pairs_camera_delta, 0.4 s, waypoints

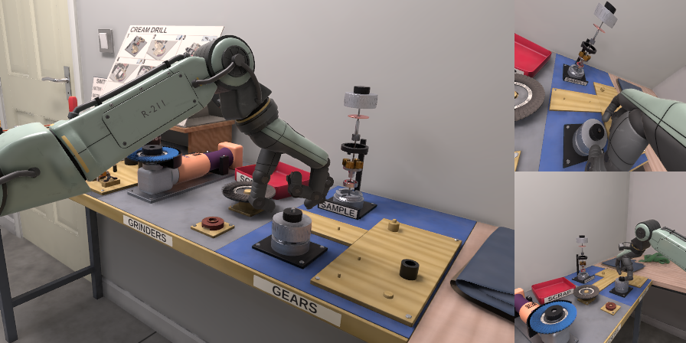R 55 63 663, -5 95 30, 96 -4 27, 32, tips 22 21 133, 22 92 133, 8 53 84, -14 50 73. Base. Camera 324, 5 -95 -30

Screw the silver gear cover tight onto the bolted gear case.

position x=-9 y=-3 z=-2 rotation rx=+0.0 ry=+0.0 rz=+0.1 grip=+14 thumb thumb_x=-2 thumb_y=-9 thumb_z=+14 index index_x=-1 index_y=+8 index_z=+15 middle middle_x=+0 middle_y=+0 middle_z=+5 ring ring_x=+0 ring_y=-1 ring_z=+6 | base forward=+0 left=+0 turn_left=+0.0
